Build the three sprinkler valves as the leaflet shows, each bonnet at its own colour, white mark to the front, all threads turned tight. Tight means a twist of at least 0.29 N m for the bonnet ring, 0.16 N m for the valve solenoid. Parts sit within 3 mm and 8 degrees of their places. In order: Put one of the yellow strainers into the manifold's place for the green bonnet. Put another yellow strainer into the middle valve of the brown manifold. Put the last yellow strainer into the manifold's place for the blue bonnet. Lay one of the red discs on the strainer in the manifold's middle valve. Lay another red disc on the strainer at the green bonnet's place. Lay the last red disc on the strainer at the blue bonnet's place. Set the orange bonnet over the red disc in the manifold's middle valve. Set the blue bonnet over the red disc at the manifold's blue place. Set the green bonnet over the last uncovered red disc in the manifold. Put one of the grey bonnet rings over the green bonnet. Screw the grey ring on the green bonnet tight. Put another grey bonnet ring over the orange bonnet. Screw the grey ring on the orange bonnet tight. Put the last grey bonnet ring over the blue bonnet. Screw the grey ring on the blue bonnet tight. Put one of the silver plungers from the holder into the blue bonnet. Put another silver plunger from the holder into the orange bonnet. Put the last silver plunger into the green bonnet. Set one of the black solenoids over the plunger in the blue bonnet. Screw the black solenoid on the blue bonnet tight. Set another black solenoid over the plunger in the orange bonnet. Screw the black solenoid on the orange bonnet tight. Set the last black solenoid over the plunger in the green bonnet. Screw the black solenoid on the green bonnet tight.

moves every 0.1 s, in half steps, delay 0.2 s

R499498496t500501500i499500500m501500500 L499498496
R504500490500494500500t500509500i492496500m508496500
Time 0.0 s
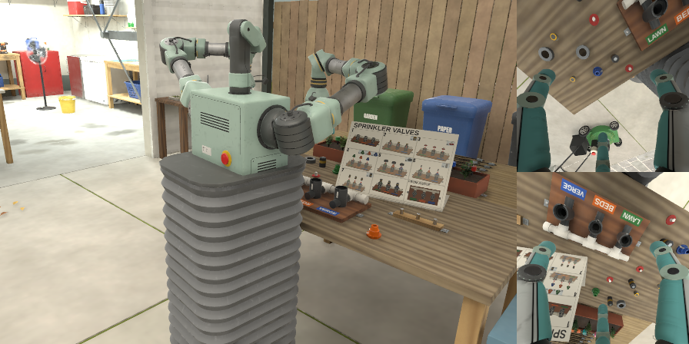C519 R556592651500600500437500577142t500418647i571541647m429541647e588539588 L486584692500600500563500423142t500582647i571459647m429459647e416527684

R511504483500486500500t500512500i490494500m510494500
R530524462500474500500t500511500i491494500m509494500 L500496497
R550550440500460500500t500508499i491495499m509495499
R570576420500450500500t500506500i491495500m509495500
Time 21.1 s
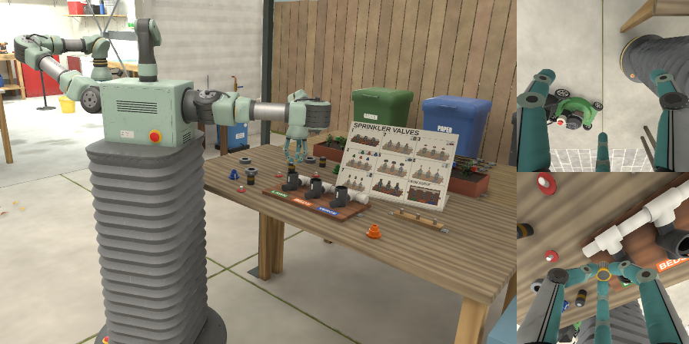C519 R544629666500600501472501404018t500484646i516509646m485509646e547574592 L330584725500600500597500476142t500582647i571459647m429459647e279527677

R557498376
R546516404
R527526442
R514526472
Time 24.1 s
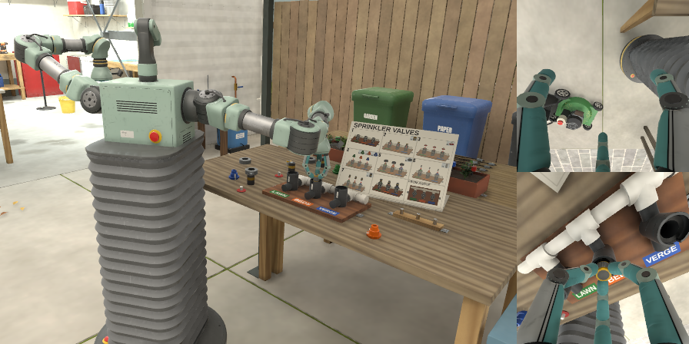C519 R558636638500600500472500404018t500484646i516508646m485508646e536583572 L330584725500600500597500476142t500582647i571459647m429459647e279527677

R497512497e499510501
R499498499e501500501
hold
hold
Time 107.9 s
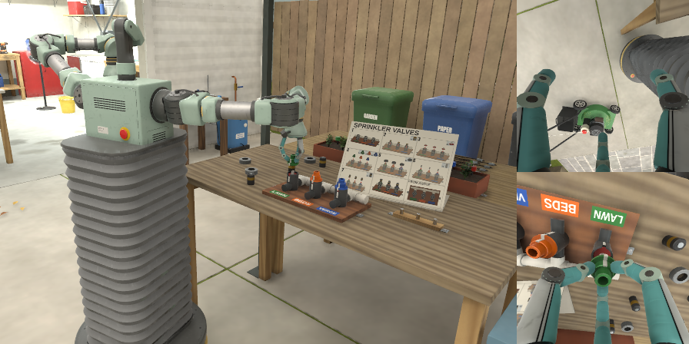C519 R537627658500600500454500589026t500479646i519510645m482509646e521567589 L335584751500600500588500453142t500582647i571459647m429459647e274527717

hold
hold
hold
R499498499
R500502497
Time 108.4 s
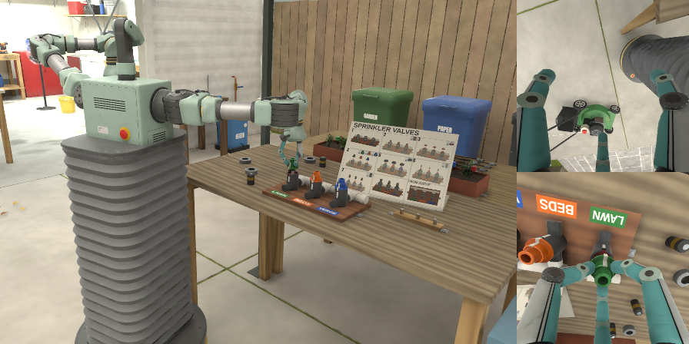C519 R537629658500600500455500589026t500479646i519510645m482509646e521567589 L335584751500600500588500453142t500582647i571459647m429459647e274527717

R500506497
R500510497
R500510497
R499512499
R499512499
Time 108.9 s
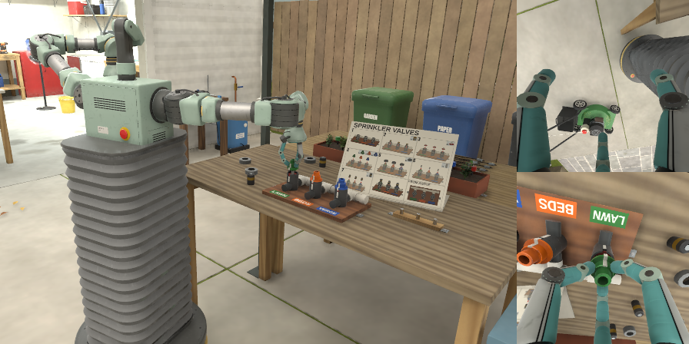C519 R537631658500600500455500589026t500479646i519510645m482509646e521568589 L335584751500600500588500453142t500582647i571459647m429459647e274527717

R499512499
R499512499
R499510499
R499512499
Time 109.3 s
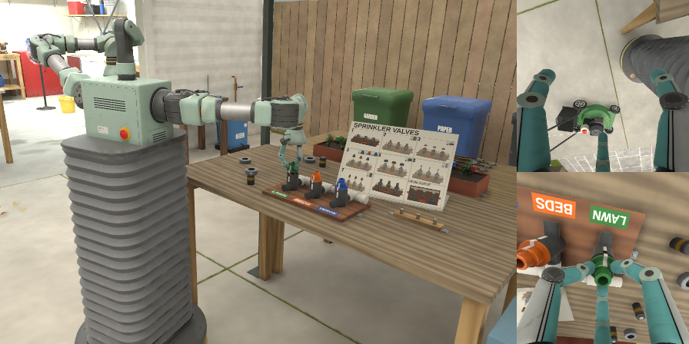C519 R537633658500600500455500589026t500479646i519510645m482509646e521568589 L335584751500600500588500453142t500582647i571459647m429459647e274527717

R499512499
R499512499
R499512499
R497510497
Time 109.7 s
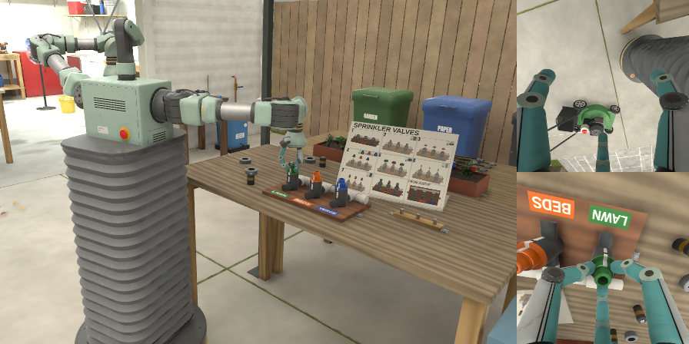C519 R537636658500600500455500589026t500479646i519510645m482509645e521569589 L335584751500600500588500453142t500582647i571459647m429459647e274527717

R499496499
R499496499
hold
hold
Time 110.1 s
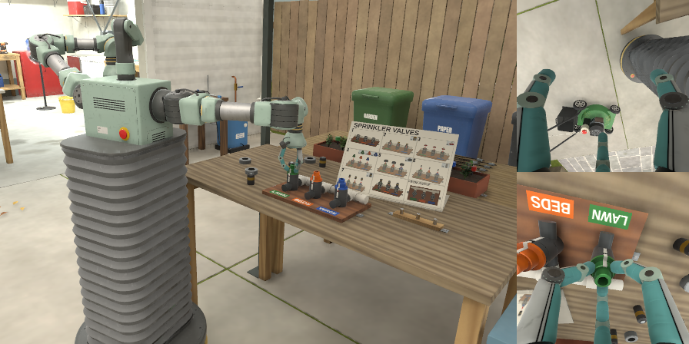C519 R537636658500600500455500589026t500479646i519510645m482509646e521569589 L335584751500600500588500453142t500582647i571459647m429459647e274527717

hold
hold
Rt500509496i490493495m508494496
Rt500502499i498499499m502499499
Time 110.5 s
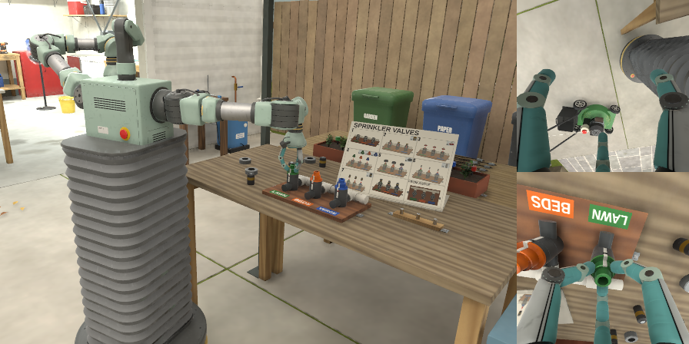C519 R537636658500600500455500589026t500479646i519510645m482509646e521569589 L335584751500600500588500453142t500582647i571459647m429459647e274527717

Rt500499500i501501500m499501500
Rt500498500i502501500m498501500
Rt500496500i503501500m497501500
Rm497501500
Ri502501500
Rt500498500m497502500
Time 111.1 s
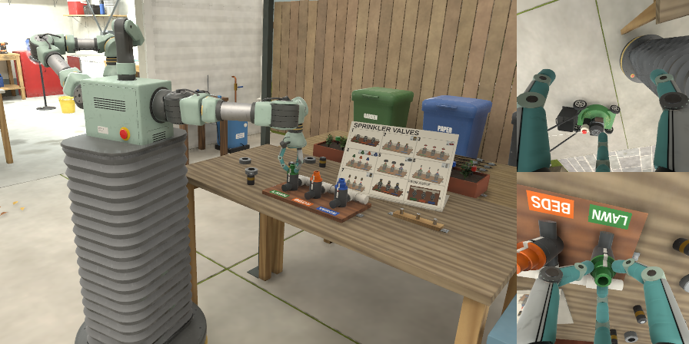C519 R537636658500600500455500589033t500475646i522512646m479511646e521569589 L335584751500600500588500453142t500582647i571459647m429459647e274527717

R497490497t500493501i506504501m493505501
R497470497t500485501i513508501m486509501
R496450501500490500500t500482501i516510501m484510501
R490430510500466500500
R477432528500438500500
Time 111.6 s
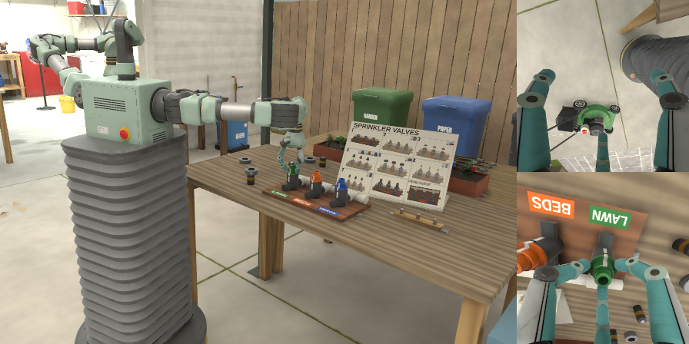C519 R537633658500600500454500589054t500464647i530517647m470517647e521568589 L336584751500600500588500453142t500582647i571459647m429459647e274527717

R456448558500414500500
R436476586500402500500
R422502606500396500500
R416520614500394500500e518482615
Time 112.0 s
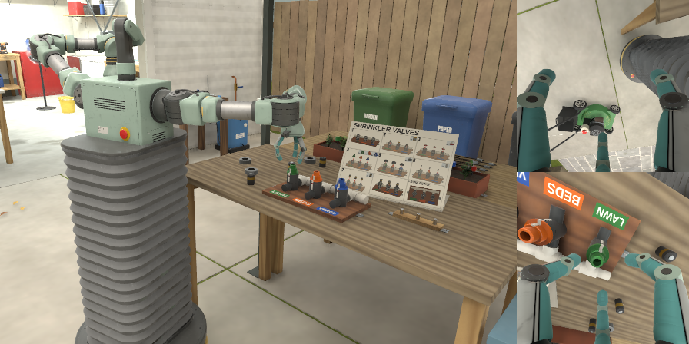C519 R533624663500600500426500568075t500454647i540522647m461522647e523565595 L335584751500600500588500453142t500582647i571459647m429459647e274527717

R413528617501394499500
R413530617501394499500
R412530615500394500500
R413534617500394500500
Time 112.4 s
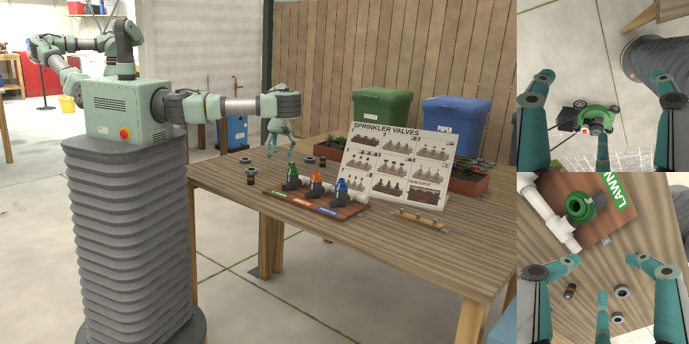C519 R519627683500600500401500513075t500454647i540523647m461522647e525563615 L336584752500600500588500453142t500582647i571459647m429459647e274527717

R414540615501394501500
R419550608501394501500
R430564594501394501500
R443576573503394500500
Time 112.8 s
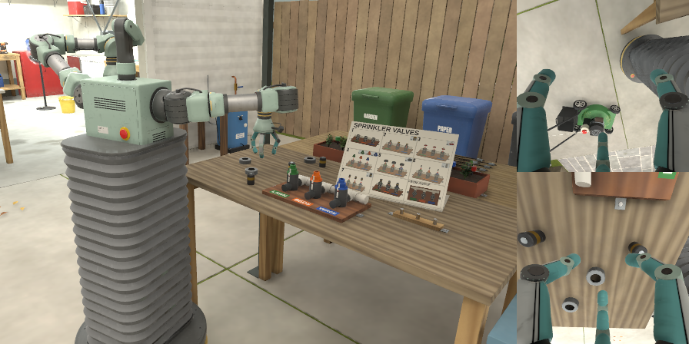C519 R505633702500600499412500453075t500454647i540523647m461522647e523564638 L335584751500600500588500453142t500582647i571459647m429459647e274527717

R464576546503394500500
R481566524503402500500
R493546507501422501500e491512525
R497530500500446500500
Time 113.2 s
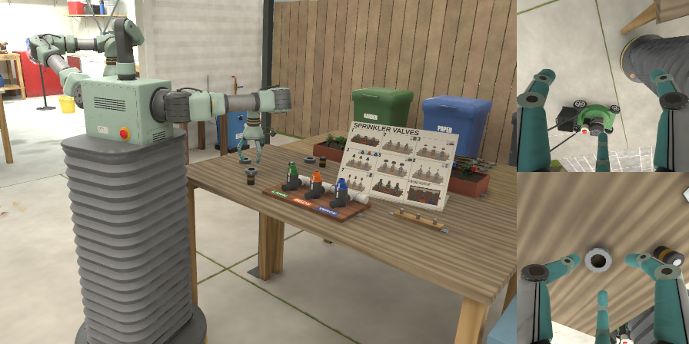C519 R495646714500600500456500410075t500454647i540523647m461522647e519569651 L335584752500600500588500453142t500582647i571459647m429459647e274527717

R499514499
R500506500501488499500
hold
hold
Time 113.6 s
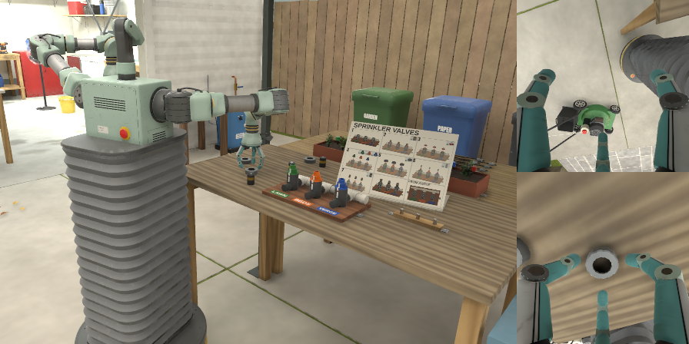C519 R495651715500600500485500401075t500454647i540523647m461522647e518569653 L335584751500600500588500453142t500582647i571459647m429459647e274527717

hold
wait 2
R501498496
hold
hold
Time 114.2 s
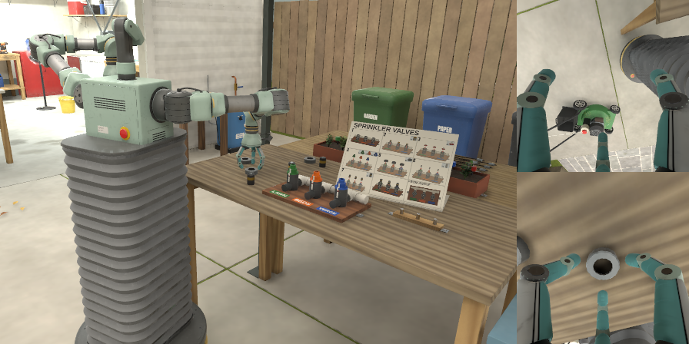C519 R495651715500600500485500401075t500454647i540523647m461522647e518569653 L335584751500600500588500453142t500582647i571459647m429459647e274527717

hold
R500512497
R500526497t500504500i496498500m503498500
R501532499t500507499i492496499m508496499
R501528499t500503500i497499500m503499500
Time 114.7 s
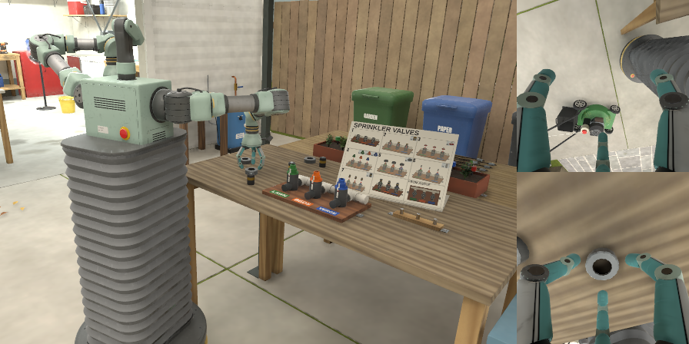C519 R495652715500600500485500401075t500454647i540523647m461522647e518570653 L335584751500600500588500453142t500582647i571459647m429459647e274527717

R501518499t500509500i492496500m508496500
Rt500503500i497498500m504498500
R500500497t500512497i485491496m515491496
Rt500505500i496497500m501499500
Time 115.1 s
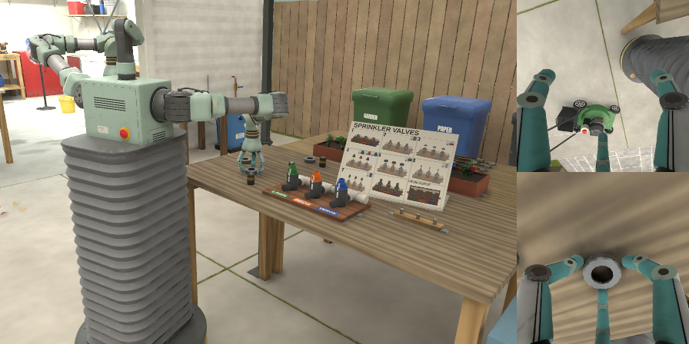C519 R495657715500600500485500401060t500462647i533519647m467519647e518573653 L335584752500600500588500453142t500582647i571459647m429459647e274527717

Rt500502500i499499500m502499500
Rt500511497i488493496m513492495
Rt500520493i476486490m526485489
R500494497500498500500t500524490i471483485m530482484
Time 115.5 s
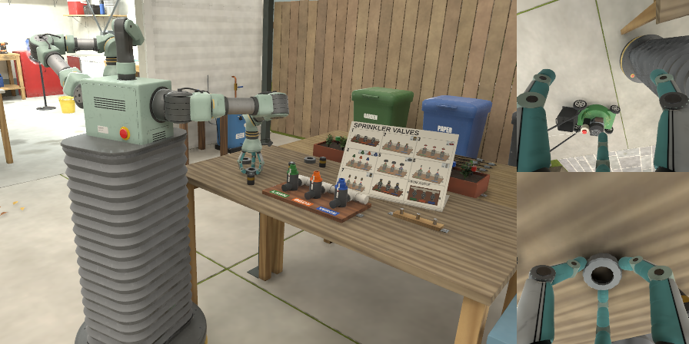C519 R495657715500600500485500401054t500465647i530517646m470518647e518573653 L335584751500600500588500453142t500582647i571459647m429459647e274527717

R503478494500486500500m529482485
R509458486500468500500t500523491i472484486
R526434461500438500500
R544420434500414500500
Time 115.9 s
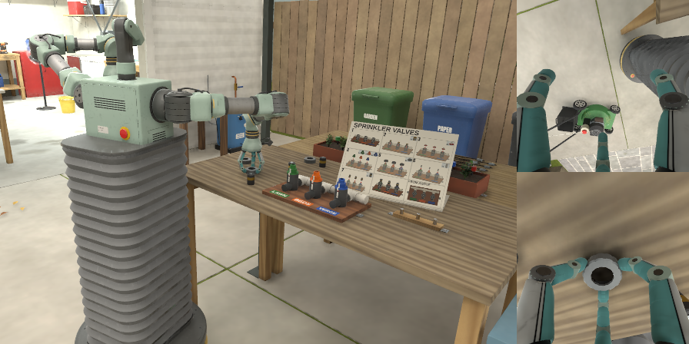C519 R496655715500600500492500400051t500466646i528517646m471518646e518571652 L335584752500600500588500453142t500582647i571459647m429459647e274527717

R564418406500398500500
R574422390500392500500
R581430380499390501500
R584434380499390501500
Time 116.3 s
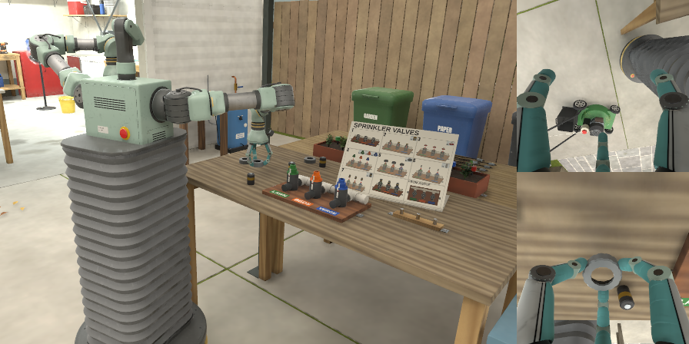C519 R505642702501600501543500410051t500466646i528517646m471518646e523561637 L335584751500600499588500453142t500582647i571459647m429459647e274527717

R584438380499390501500
R583438382500390500500
R581440380500390500500
R580442382499392499500
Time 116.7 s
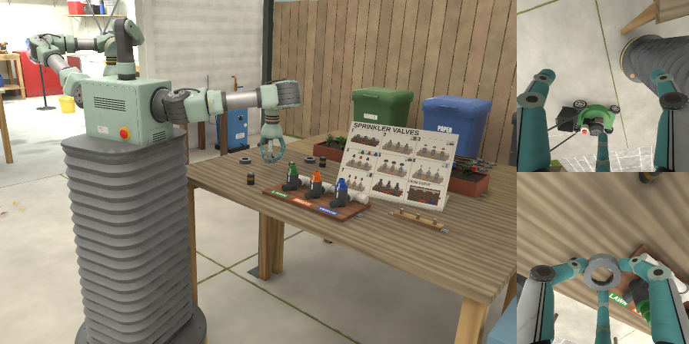C519 R519632682500600501588500453051t500466646i528517646m471518646e525556613 L335584751500600500588500453142t500582647i571459647m429459647e274527717

R579456386499392499500
R573476394499392499500
R554508421499394499500
R534534452499402499500
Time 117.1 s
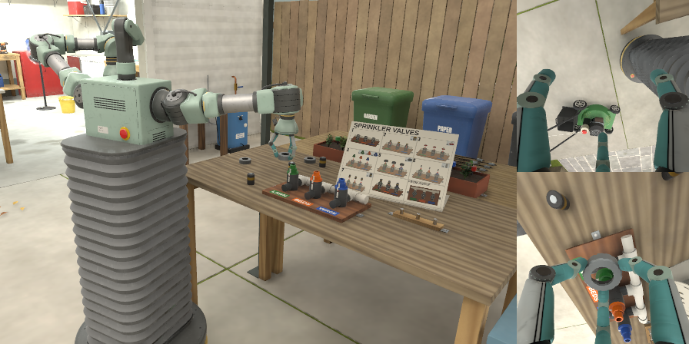C519 R533624663500600501599500513051t500466646i528517646m471518646e522559593 L335584751500600500588500453142t500582647i571459647m429459647e274527717

R514542480499430499500e500522492
R504536493499460499500e501516501
R499522499e503514503
R499510499
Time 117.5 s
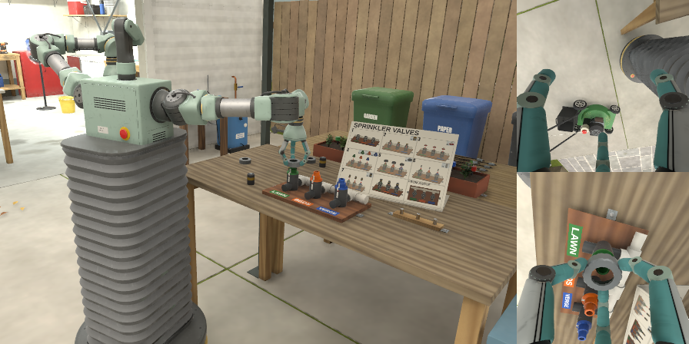C519 R537630657500600500583500555051t500466646i528517646m471518646e521564589 L336584751500600500588500453142t500582647i571459647m429459647e274527717

Rm528481485
hold
hold
hold
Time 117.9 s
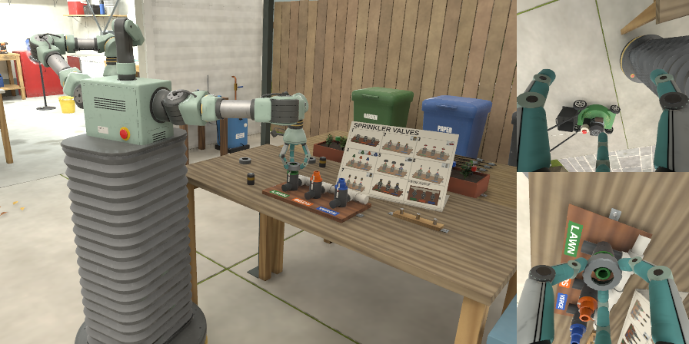C519 R537632657500600500582500557051t500466646i528517646m471517646e521565589 L335584751500600500588500453142t500582647i571459647m429459647e274527717

hold
hold
R494496500
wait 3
R499498499
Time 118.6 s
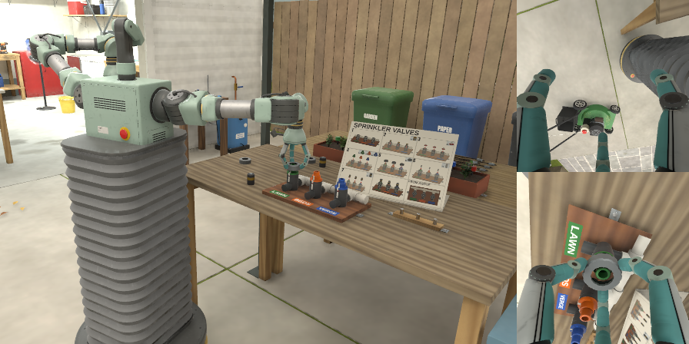C519 R537632658500600500582500557051t500466646i528517646m471517646e521565589 L335584751500600500588500453142t500582647i571459647m429459647e274527717

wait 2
R499498499
R500500500
R499504501
R499508501
R497512500
R499512499
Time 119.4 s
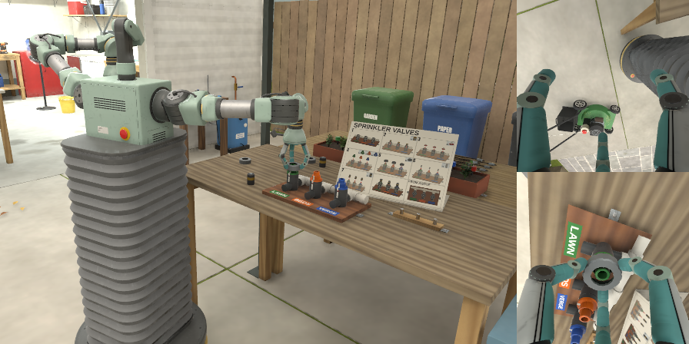C519 R537632658500600500582500557051t500466646i528517646m471517646e521565590 L335584751500600500588500453142t500582647i571459647m429459647e274527717

R499512499
R499512499
R499512499
R499512499
